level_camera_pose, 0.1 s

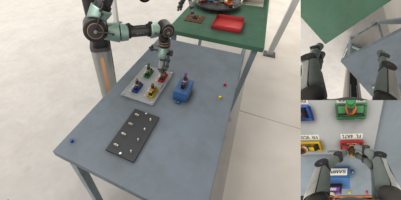R 67 624 868, 0 100 0, 40 0 91, 16, tips 0 -17 145, 12 16 146, -12 16 146. L 253 518 1434, 0 100 0, 51 0 -86, 126, tips 0 75 145, 12 -74 147, -12 -74 147. Base. Camera 1512, 0 70 71, 100 0 0
R517656467500600500540500591016t500500500i500500500m500500500 L563630608500600500551500414126t500500500i500500500m500500500 B500500500

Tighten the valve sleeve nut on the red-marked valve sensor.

R517656467500600499493501600016i500501500m500501500
